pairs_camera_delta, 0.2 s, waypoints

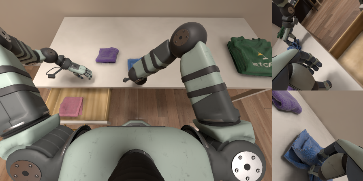R 7 -140 685, -1 11 99, 0 -99 11, 2, tips 11 28 105, 19 42 105, 5 44 107, -10 36 101. L -320 -80 620, 0 41 91, -100 -3 2, 34, tips 13 -16 104, 17 -63 105, 4 -63 105, -10 -63 102. Base. Head 0 66. Camera 1398, 0 -41 -91

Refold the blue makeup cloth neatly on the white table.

R: position x=+0 y=+1 z=-1 rotation rx=-1.6 ry=+0.1 rz=+0.0 grip=-2 thumb thumb_x=+4 thumb_y=+24 thumb_z=-10 index index_x=-2 index_y=-10 index_z=-6 middle middle_x=-1 middle_y=-5 middle_z=-4 ring ring_x=-1 ring_y=+5 ring_z=+1 | L: position x=+0 y=+0 z=+0 grip=-1 thumb thumb_x=+0 thumb_y=+0 thumb_z=+0 index index_x=+0 index_y=+0 index_z=+0 middle middle_x=+0 middle_y=+0 middle_z=+0 ring ring_x=+0 ring_y=+0 ring_z=+0 | base forward=+0 left=+0 turn_left=+0.0
